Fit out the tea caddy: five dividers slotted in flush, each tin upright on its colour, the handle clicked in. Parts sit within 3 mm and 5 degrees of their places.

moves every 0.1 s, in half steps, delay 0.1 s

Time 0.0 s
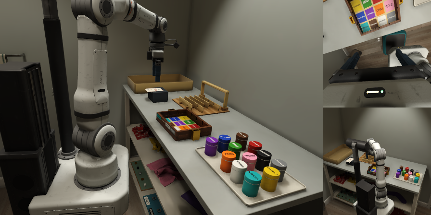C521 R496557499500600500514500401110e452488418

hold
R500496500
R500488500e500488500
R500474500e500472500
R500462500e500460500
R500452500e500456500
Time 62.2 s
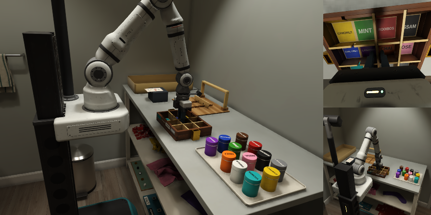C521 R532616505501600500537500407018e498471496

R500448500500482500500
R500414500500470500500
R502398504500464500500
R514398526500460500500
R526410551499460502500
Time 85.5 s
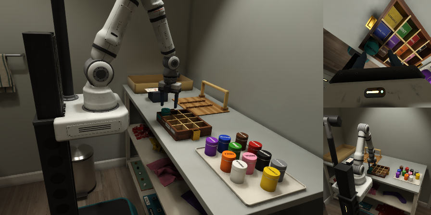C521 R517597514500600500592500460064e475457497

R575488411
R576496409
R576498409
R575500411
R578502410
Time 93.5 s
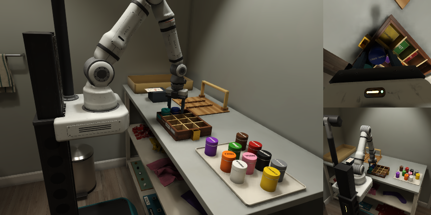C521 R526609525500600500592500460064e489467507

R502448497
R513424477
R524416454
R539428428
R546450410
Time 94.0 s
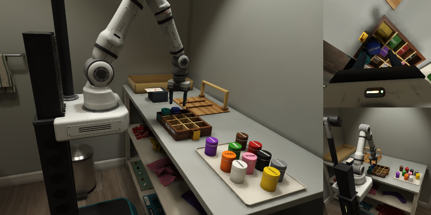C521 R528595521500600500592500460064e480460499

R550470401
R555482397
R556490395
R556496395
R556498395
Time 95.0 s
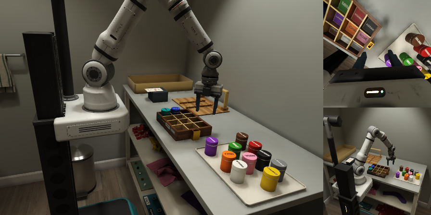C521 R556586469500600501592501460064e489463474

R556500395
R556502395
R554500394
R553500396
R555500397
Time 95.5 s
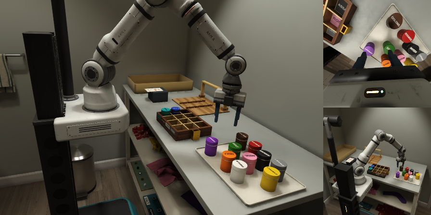C521 R571586441500600501592501460064e499472461

R556502395
R556506395
R554510394
R555520397
R553530400
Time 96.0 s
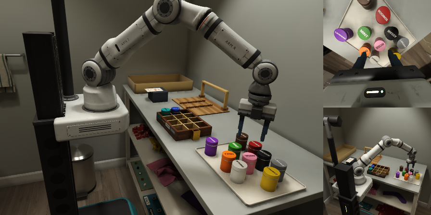C521 R585587414500600501592501460064e509487447

R544548416
R535558434
R520552463
R510538485
R502518497
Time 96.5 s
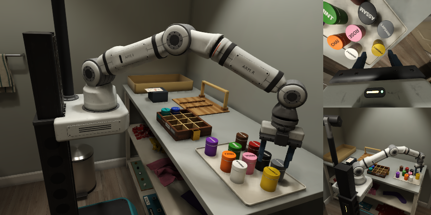C521 R595599395500600501592501460064e517510436

R500506500
hold
hold
hold
R500514500
R501528498
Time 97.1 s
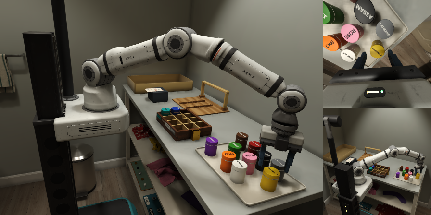C521 R595601394500600500592500460064e518511435

R500536500
R500532500500498500480
R500520500
R500510500
hold
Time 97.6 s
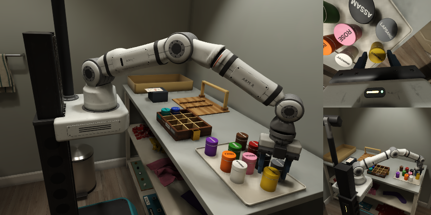C521 R596609394500600500592500461054e519516435

R500502500
hold
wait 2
R500476500
R499448502
R494416516
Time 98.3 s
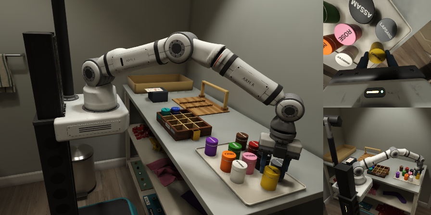C521 R596606394500600500592500461048e519515435

R485402533
R476408561
R466428583
R460450599
R457464604
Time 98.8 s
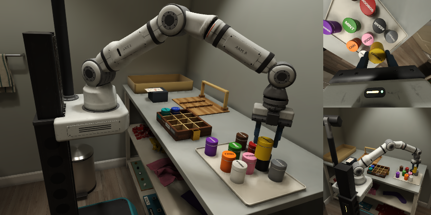C521 R590585408500600500592500461048e512494443

R455476607
R455484610
R454490611
R455494610
R455496610
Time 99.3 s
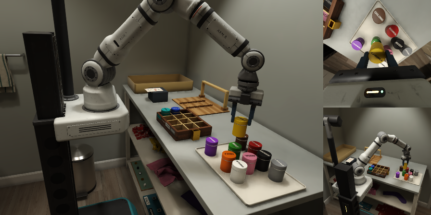C521 R578581436500600500592500461048e502476458

R455498610
R455498610
R455498610
R453498608
R453500608
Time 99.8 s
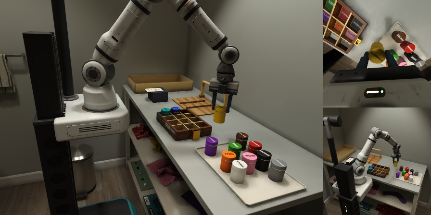C521 R566580465500600500592500461048e493466472

R455500610
R456500608
R456498608
R455498610
R455498610
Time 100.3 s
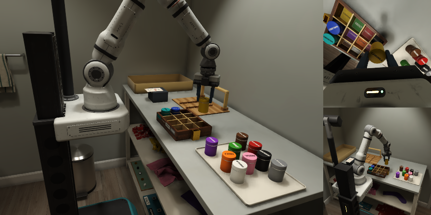C521 R554580493500600500592500461048e486461484

R455500610
R456504608
R457510606
R461522597
R467534581
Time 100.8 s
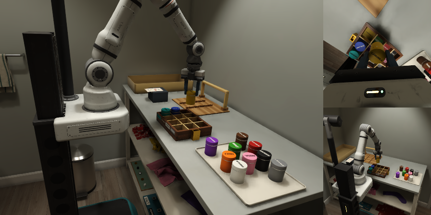C521 R543582521500600500592500461048e480459496

R480538551
R490532525
R497518505
hold
hold
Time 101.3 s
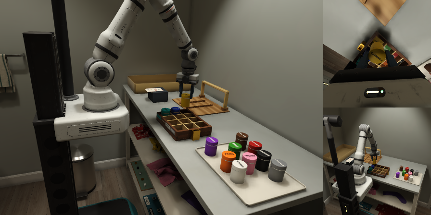C521 R539589531500600500592500461048e482462503

hold
hold
R500514500
R500528500
R500536500
R500532500
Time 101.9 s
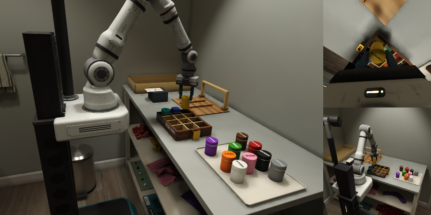C521 R539593531500600500592500461048e484463504

R498526499
R500524500
R500526500
R500532500
R500536500
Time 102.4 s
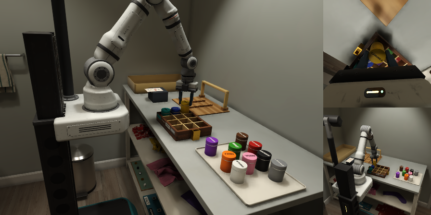C521 R539601531500600500592500461048e489466506

R498538499
R498530499
R498522499
R500510500
hold
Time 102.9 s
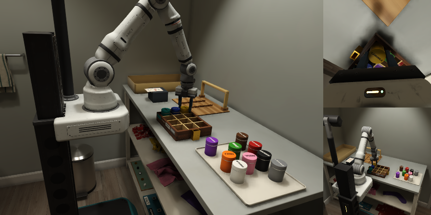C521 R539608531500600500592500461048e494471508

hold
R500506500500500500516
hold
hold
hold
hold
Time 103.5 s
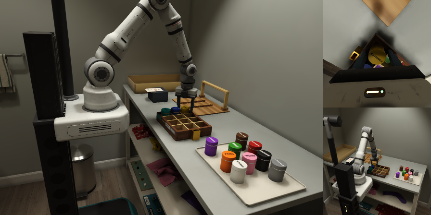C521 R539609531500600500592500461064e494471508

R500498500
hold
hold
hold
R501476498
R504450493
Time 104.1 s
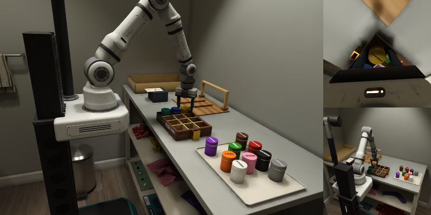C521 R539609531500600500592500461064e494471508

R521432468
R542434441
R558452421
R565470411
R567486405
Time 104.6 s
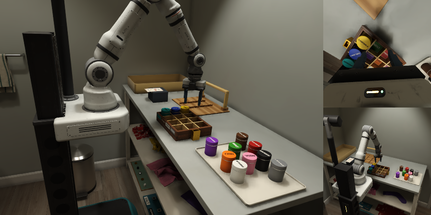C521 R548594518500600500592500461064e490465499

R569494404
R569498404
R569498404
R568500403
R568500403
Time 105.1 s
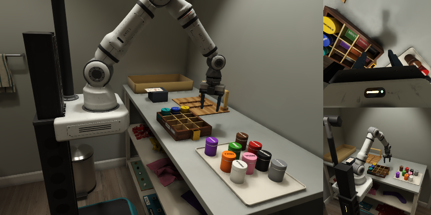C521 R566592493499600501592501461064e498469487

R568500406
R568502406
R569506404
R568510406498502499500
R561522416
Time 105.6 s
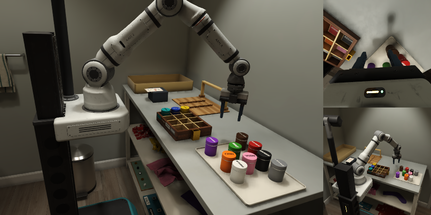C521 R584593468499600501592501461064e508478475

R550534430
R530538455
R515532478
R503518495
hold
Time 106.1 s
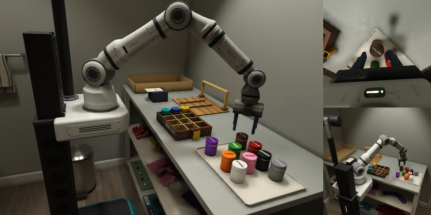C521 R593601455500600500592500460064e517490467

hold
R500498500
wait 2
R501516503
R499530504
R499538504
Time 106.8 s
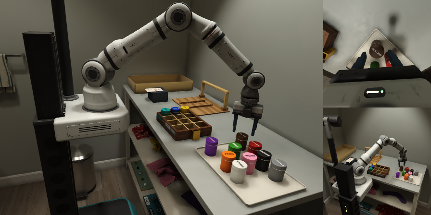C521 R593603456500600500592500460064e517491467

R499532502500500500479
R499522502
R500510500
hold
hold
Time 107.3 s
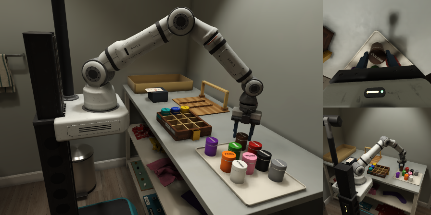C521 R594609456500600500592500460049e520495467

hold
hold
R500500500
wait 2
R496476502
R491450506
R471422519
R449414533
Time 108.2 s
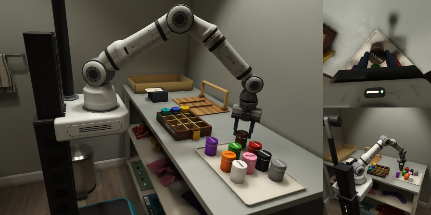C521 R593605457500600500592500460048e518491467

R430422547
R419438556
R411456561
R406466564
R401476564
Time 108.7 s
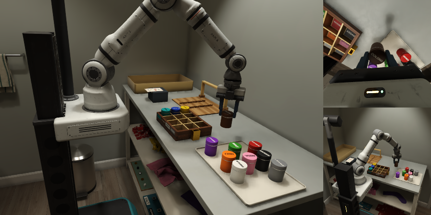C521 R575587469500600500592499460048e501472474

R400480565
R402486567
R402490567
R403496565
R401498564
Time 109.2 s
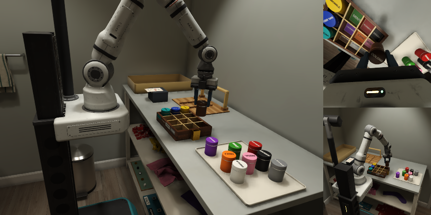C521 R549583486500600499592499460048e483459482

R401500564
R403502565
R411512561
R424522552
R450528534
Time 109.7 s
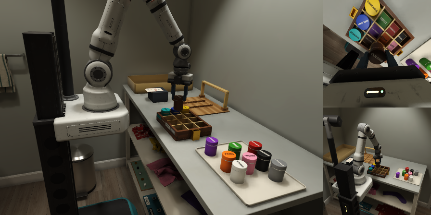C521 R524584502500600499592499460048e467453488

R476526518
R491516506
R499506502
hold
hold
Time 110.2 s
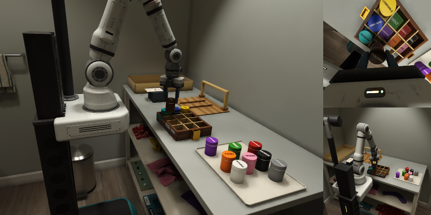C521 R517589507500600500592500460048e468453490

hold
R503514499
R503530499
R503538499
R502534501
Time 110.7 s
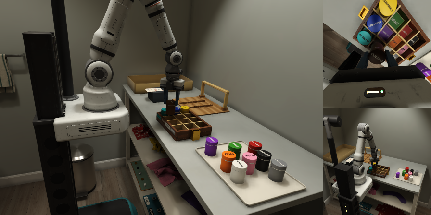C521 R518594507500600500592500460048e473455492

R498528499
R498524499
R500526500
R500532500
R500536500
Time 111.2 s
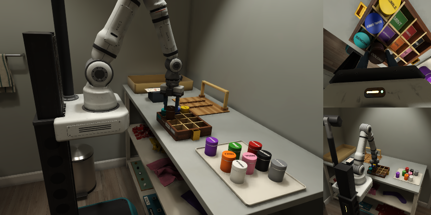C521 R518601507500600500592500460048e478458494

R498536499
R498530499
R500522500
R500512500
hold
